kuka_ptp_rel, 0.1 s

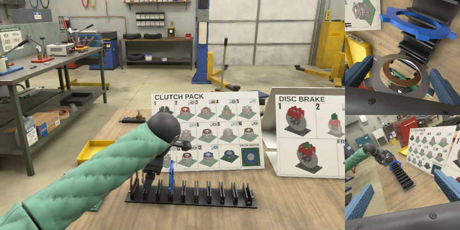R joints 62 57 -34 121 -76 48 -2, 702 -169 1122, 39 89 -22, 90 -42 -14, 110. L joints 77 65 -66 112 -122 91 -50, 802 452 909, 49 24 -84, -87 9 -48, 102. Torso joints 462. Base. Camera 61 390 1359, 94 -2 -35, -2 -100 -1

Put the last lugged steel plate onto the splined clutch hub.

L: PTP_REL {A1 0.28, A2 0.88, A3 1.75, A4 0.13, A5 2.67, A6 -0.53, A7 1.66}
L: GRIP(92.2)
